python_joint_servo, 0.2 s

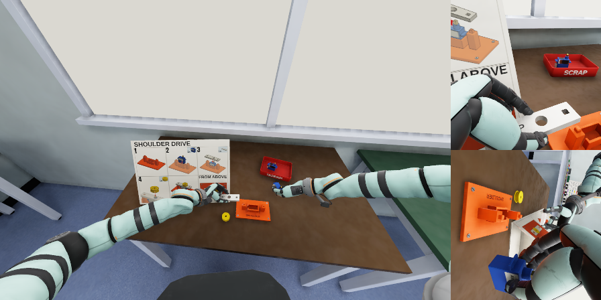R joints 66 77 -109 103 25 22 -28, 435 -262 113, 69 18 -70, -26 97 -1, 15, tips 14 24 104, 18 51 105, 3 52 105. L joints 36 33 -63 97 38 -31 89, 424 -36 93, -14 -73 -67, -98 18 0, 13, tips 14 -21 104, 14 -56 106, 6 -38 53. Torso joints 388. Base. Camera 85 -8 676, 73 -5 -68, -7 -100 0
right.servo_j([1.147, 1.336, -1.895, 1.798, 0.435, 0.379, -0.485])
right.gripper.move(0.015)
right.move_thumb(0.014, 0.024, 0.104)
right.move_index(0.018, 0.051, 0.105)
right.move_middle(0.003, 0.052, 0.105)
left.servo_j([0.628, 0.576, -1.098, 1.688, 0.655, -0.544, 1.552])
left.gripper.move(0.013)
left.move_thumb(0.014, -0.021, 0.104)
left.move_index(0.014, -0.056, 0.106)
left.move_middle(0.006, -0.038, 0.053)
torso.move(0.388)
base.move(0.000, 0.000, 0.000)

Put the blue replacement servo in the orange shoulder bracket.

right.servo_j([1.249, 1.284, -2.013, 1.751, 0.273, 0.509, -0.460])
right.gripper.move(0.001)
right.move_thumb(0.015, 0.042, 0.098)
right.move_index(0.017, 0.039, 0.101)
right.move_middle(0.004, 0.046, 0.102)
left.gripper.move(0.000)
left.move_thumb(0.016, -0.041, 0.098)
left.move_index(0.016, -0.035, 0.098)
